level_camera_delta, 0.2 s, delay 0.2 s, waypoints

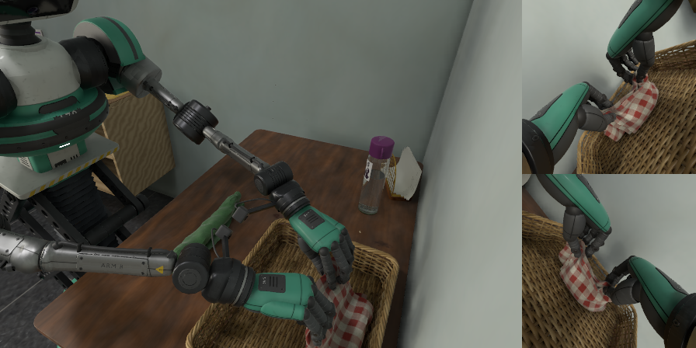R 75 491 293, 44 89 -13, 90 -44 0, 0, tips 16 45 123, 20 59 127, 5 60 124, -12 51 120, -28 56 110. L 122 491 380, 34 89 -30, -48 43 76, 0, tips 17 -43 123, 22 -56 127, 4 -59 124, -13 -51 122, -28 -53 109. Base. Camera 589, -1 55 83, 100 2 0

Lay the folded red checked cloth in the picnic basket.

R453541525504500508500t505531482i500475489m500494498r501499500l500500500 L455541526505500508500t503467481i496526488m500505498r500500500l500500500 B500501500
